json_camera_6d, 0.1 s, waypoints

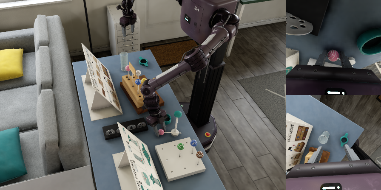R -94 -411 1779, -2 70 72, 64 -54 54, 70. L 100 209 1533, 25 87 42, 78 -44 44, 42. Base. Camera 1257, 2 -70 -71
{"right": {"position": [-0.094, -0.411, 1.779], "rotation": [-0.767, -0.468, 0.439, 0.642, -0.542, 0.542], "gripper": 0.070}, "left": {"position": [0.100, 0.209, 1.533], "rotation": [-0.574, -0.216, 0.790, 0.779, -0.443, 0.444], "gripper": 0.042}, "base": [0.000, 0.000, 0.000]}

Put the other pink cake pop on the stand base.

{"right": {"position": [-0.094, -0.411, 1.779], "rotation": [-0.762, -0.467, 0.448, 0.647, -0.538, 0.540], "gripper": 0.070}, "left": {"position": [0.100, 0.209, 1.533], "rotation": [-0.576, -0.215, 0.789, 0.779, -0.435, 0.451], "gripper": 0.042}, "base": [0.000, 0.000, 0.000]}
